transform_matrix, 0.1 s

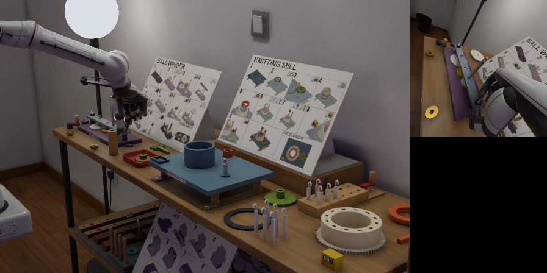R 596 60 49, -1 0 -100, 70 71 -1, 13, tips 24 42 154, 25 91 156, 9 61 102, -14 58 87, -31 56 80. Base. Camera -296 -1737 638, 54 79 -30, 82 -57 -2
matrix: -0.713 0.701 -0.006 0.596 0.701 0.713 -0.003 0.060 0.002 -0.007 -1.000 0.049; gripper: 0.013; thumb: 0.024 0.042 0.154; index: 0.025 0.091 0.156; middle: 0.009 0.061 0.102; ring: -0.014 0.058 0.087; little: -0.031 0.056 0.080
base: 0.000 0.000 0.000

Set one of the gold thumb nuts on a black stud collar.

matrix: -0.713 0.701 -0.005 0.596 0.701 0.713 -0.004 0.060 0.001 -0.006 -1.000 0.068; middle: 0.009 0.062 0.104; ring: -0.014 0.058 0.090; little: -0.030 0.055 0.082
